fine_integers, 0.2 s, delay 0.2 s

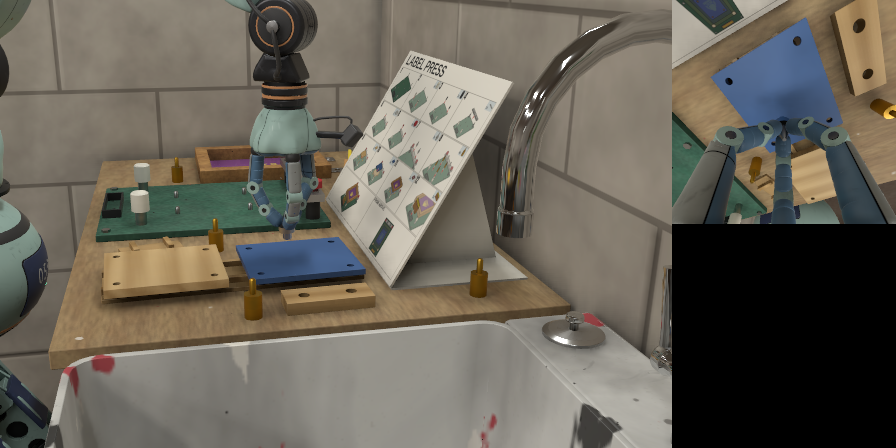R 413 -181 78, 0 -1 -100, -81 -58 1, 7, tips 0 -11 146, 11 5 147, -11 5 147. Base. Camera 266 -1184 391, 20 93 -30, 98 -21 1
41317,-18070,7831,27845,-14336,20,731,0,-1115,14552,1067,501,14678,-1087,516,14660,0,0,0

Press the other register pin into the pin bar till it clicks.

41834,-5948,8823,28473,-13229,-60,0,0,-541,14274,-77,-40,14029,20,-73,13973,-1,-4,-1
